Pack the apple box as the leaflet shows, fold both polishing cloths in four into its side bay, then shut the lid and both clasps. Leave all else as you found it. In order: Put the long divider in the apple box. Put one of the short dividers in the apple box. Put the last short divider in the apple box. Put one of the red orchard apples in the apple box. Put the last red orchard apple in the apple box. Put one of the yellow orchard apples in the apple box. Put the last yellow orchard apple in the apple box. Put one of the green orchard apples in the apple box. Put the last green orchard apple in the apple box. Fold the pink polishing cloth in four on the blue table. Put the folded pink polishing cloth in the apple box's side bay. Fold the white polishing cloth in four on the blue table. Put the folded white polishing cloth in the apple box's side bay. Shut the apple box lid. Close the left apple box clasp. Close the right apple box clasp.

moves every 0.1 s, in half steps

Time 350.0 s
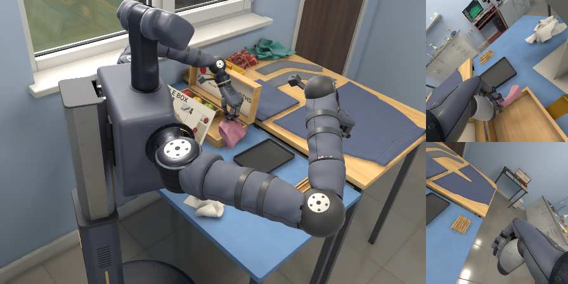C537 R592664485500600500582500557000t521544580i517548624m506544574r490541566l477538559e563642394 L533736615500600500432500573000t515462624i524448625m506448625r490457556l478459551e446662623

L476516525
L475516528
L474516526
L475516528
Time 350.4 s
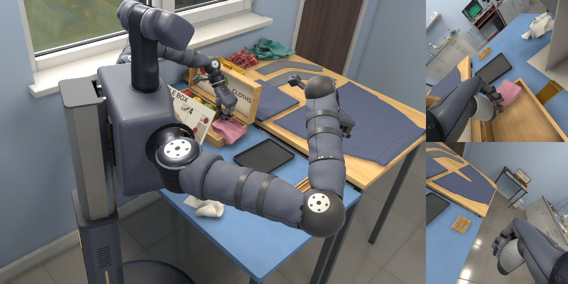C537 R592664485500600500582500557000t521544580i517548624m506544574r490541566l477538559e563642394 L528740620500600500432500573000t515462624i524448625m506448625r490457556l478459551e443663623

L474516526
L474516526
L476516525
L477518527
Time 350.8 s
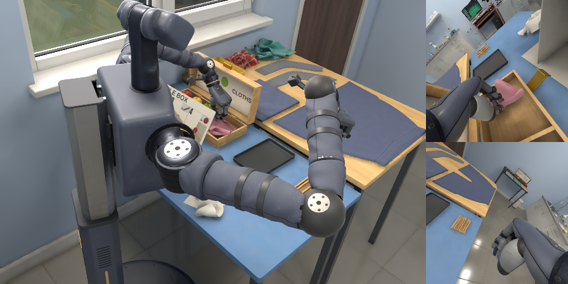C537 R592664485500600500582500557000t521544580i517548624m506544574r490541566l477538559e563642394 L523743625500600500432500573000t515462624i524448625m506448625r490457556l478459551e441663623

L475518528
L476516525
L485508514
hold
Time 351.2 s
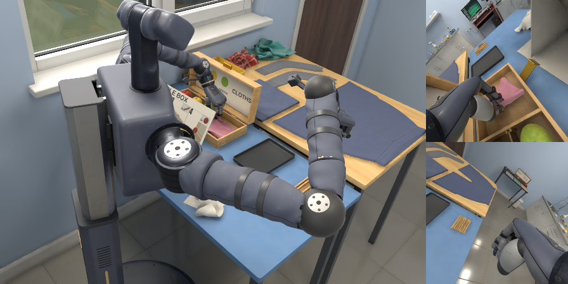C537 R592664485500600500582500557000t521544580i517548624m506544574r490541566l477538559e563642394 L518747631500600500432500573000t515462624i524448625m506448625r490457556l478459551e440664623

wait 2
L500500500
hold
L502500499
hold
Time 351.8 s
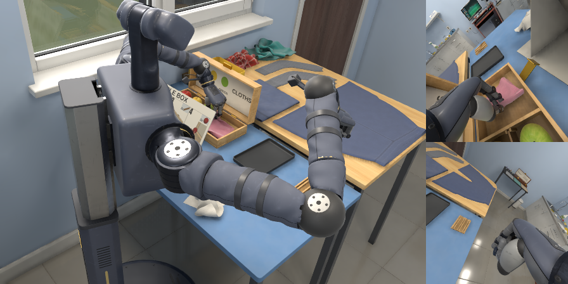C537 R592664485500600500582500557000t521544580i517548624m506544574r490541566l477538559e563642394 L518747631500600500432500573000t515462624i524448625m506448625r490457556l478459551e440664623

hold
hold
hold
L498506504
L496514505
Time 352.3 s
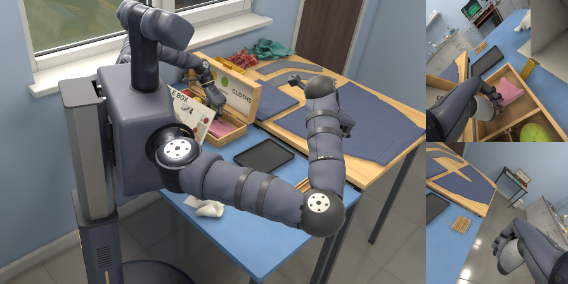C537 R592664485500600500582500557000t521544580i517548624m506544574r490541566l477538559e563642394 L518748631500600500432500573000t515462624i524448625m506448625r490457556l478459551e440664623

L496518505
L496518505
L494518506e507500500
L493516504
